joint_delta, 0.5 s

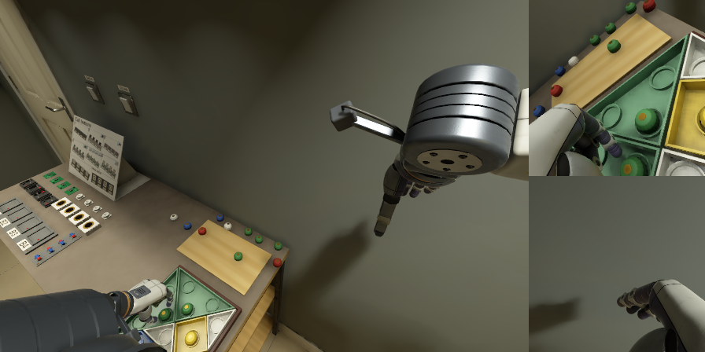R joints 115 20 -91 114 -101 93 -82, 469 5 467, 0 0 -100, 100 -9 0, 96, tips 15 -12 123, 21 106 124, 4 106 125, -13 107 122, -28 104 102. L joints -52 15 36 120 55 -47 -32, 212 434 47, 0 0 -100, -100 1 0, 19, tips 15 -23 124, 15 -70 125, 7 -44 67, -10 -42 59, -22 -40 54. Torso joints 827. Base. Camera 124 44 750, 67 40 -62, 51 -86 0

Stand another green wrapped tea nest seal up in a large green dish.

L625532458537379387634501t500500500i500499500m500500506r500501506l500500503 B500500500
